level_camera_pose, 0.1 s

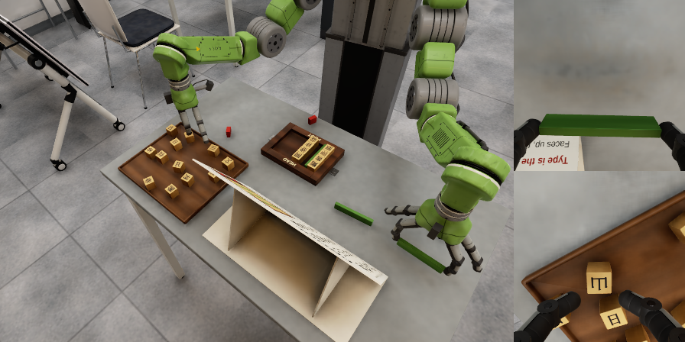R -249 714 788, 0 100 0, 37 0 -93, 126, tips 18 -103 129, 18 104 128, -18 24 147, -18 -24 147. L 323 702 345, 0 100 -1, 72 0 -70, 126, tips 18 99 131, 18 -103 128, -18 -57 146, -18 60 146. Base. Camera 782, -5 77 64, 100 6 0
R438679447500600500537500407126t500500500i500500500m500500500r500500500 L581675336500600499572500430126t500500500i500500500m500500500r500500500 B500500500

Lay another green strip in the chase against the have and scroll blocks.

Rt500499500r500501500 L576675344501600500561500421126m500508501r500491501
